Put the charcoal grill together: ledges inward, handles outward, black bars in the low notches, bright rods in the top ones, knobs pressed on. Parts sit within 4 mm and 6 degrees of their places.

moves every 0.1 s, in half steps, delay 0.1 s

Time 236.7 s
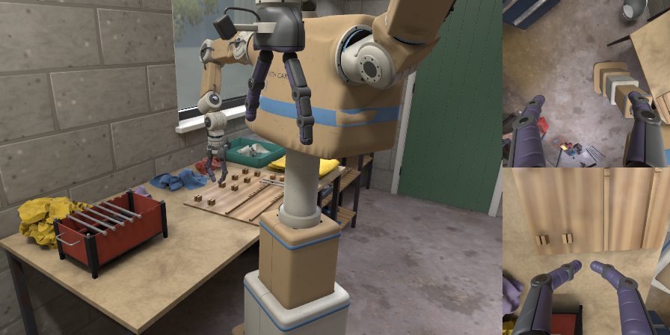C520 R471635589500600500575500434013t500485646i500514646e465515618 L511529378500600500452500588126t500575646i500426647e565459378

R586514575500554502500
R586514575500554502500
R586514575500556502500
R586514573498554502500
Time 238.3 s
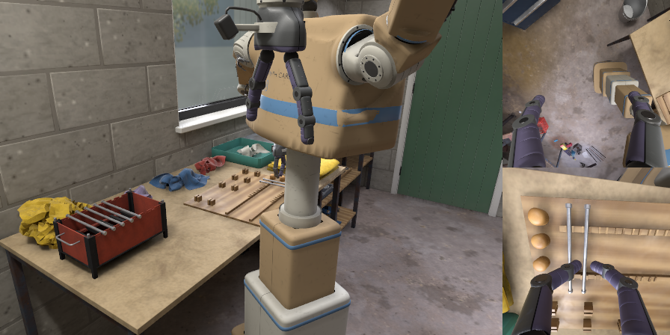C520 R533650643500600499450499414013t500485646i500514646e500545618 L511529378500600500452500588126t500575646i500426647e564459378

hold
hold
R500500500
R498502500
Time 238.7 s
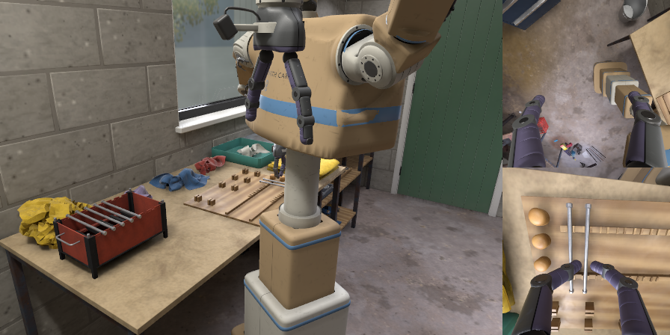C520 R533650643500600499450500413013t500485646i500514646e500545618 L511529378500600500452500588126t500575646i500426647e564459378

R497502497
hold
hold
R502500500
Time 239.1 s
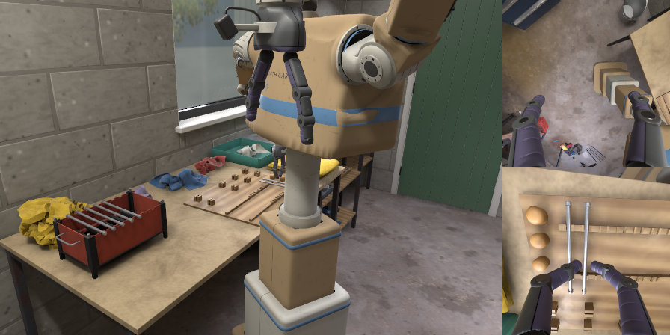C520 R532650642500600500450500413013t500485646i500514646e500545618 L511529378500600500452500588126t500575646i500426647e564459378

R500520502
R500540502
R498548502502500502500
R500544502
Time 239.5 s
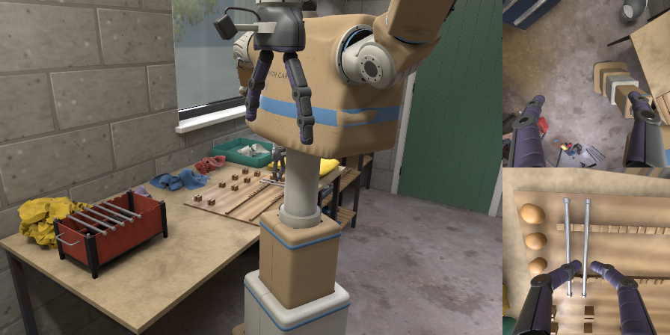C520 R532656643500600499450499413013t500485646i500514646e505550615 L511529378500600500452500588126t500575646i500426647e564459378

R500526502
R502510500
hold
hold
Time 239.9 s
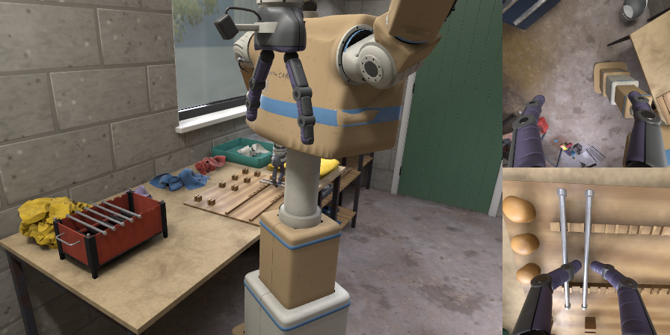C520 R532661643499600500450499413013t500485646i500514646e509552613 L511529378500600500452500588126t500575646i500426647e564459378

R500498500t500505500i500495500
R500502500
Rt500505500i500495500
Rt500501500i500498500
